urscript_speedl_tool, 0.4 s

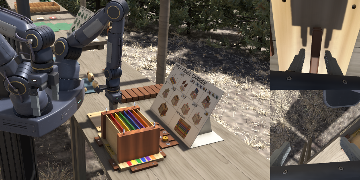R -281 488 961, 0 100 0, 27 0 96, 110. L -96 807 1512, 0 100 0, -42 0 91, 42. Base. Camera 1629, 1 41 91, 100 -2 0

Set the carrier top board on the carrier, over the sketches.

speedl(in_tool([0.000, 0.000, 0.000, 0.00, 0.00, 0.00]), a=5) # right
rq_move(0) # right
speedl(in_tool([0.000, 0.001, 0.002, 0.00, 0.00, 0.00]), a=5) # left
rq_move(250) # left
set_base([0.000, 0.000, 0.000])
